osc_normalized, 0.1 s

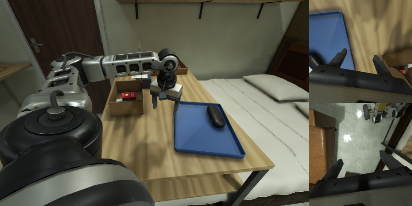R 275 -345 1063, 0 0 -100, 0 100 0, 110. L 370 422 965, 8 11 -99, -52 86 5, 79. Base. Head 57 34. Camera 89 74 1292, 46 69 -56, 83 -55 0

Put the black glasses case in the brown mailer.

[0.000, 0.000, 0.000, 0.000, 0.000, 0.000, -1.00, 0.160, -0.042, -0.005, 0.022, -0.019, 0.042, -0.44, 0.000, 0.000, 0.000, 0.000, 0.000]
